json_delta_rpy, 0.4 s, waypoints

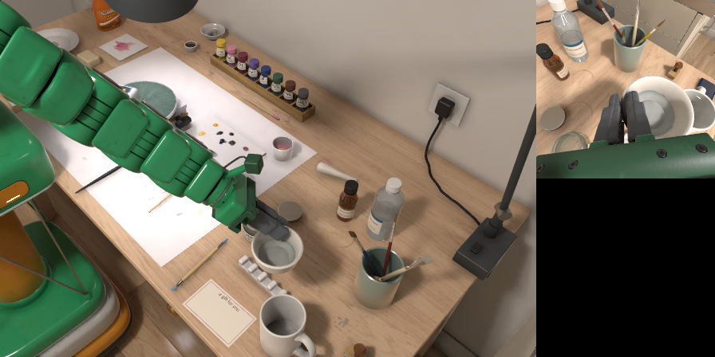R 700 367 913, 61 46 -64, 71 -68 19, 12. Camera 1038 -17 1600, -47 49 -74, 71 71 2

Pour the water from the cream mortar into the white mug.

{"arm": {"position": {"x": 25.7, "y": -17.2, "z": 9.0}, "rotation": {"roll": 6.9, "pitch": 7.9, "yaw": 0.0}, "grip": 0.00}}
